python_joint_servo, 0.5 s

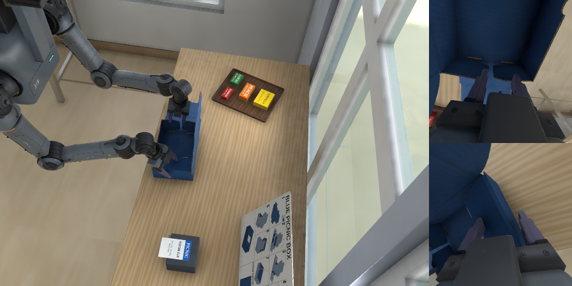R joints 11 -3 -14 91 0 -76 31, 574 -108 856, 44 11 -89, -23 -95 -23, 71. L joints 27 -9 -1 73 -19 -109 -61, 549 136 866, -12 -1 -99, -99 -8 12, 49. Torso joints 475. Base. Camera 834 -971 2324, -5 57 -82, 99 16 4
right.servo_j([0.196, -0.049, -0.250, 1.595, 0.001, -1.330, 0.543])
right.gripper.move(0.071)
left.servo_j([0.474, -0.159, -0.020, 1.279, -0.338, -1.898, -1.067])
left.gripper.move(0.049)
torso.move(0.475)
base.move(0.000, 0.000, 0.000)

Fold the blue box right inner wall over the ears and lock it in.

right.servo_j([0.320, -0.004, -0.322, 1.423, -0.112, -1.377, 0.407])
right.gripper.move(0.047)
left.servo_j([0.467, -0.159, -0.020, 1.273, -0.338, -1.888, -1.067])
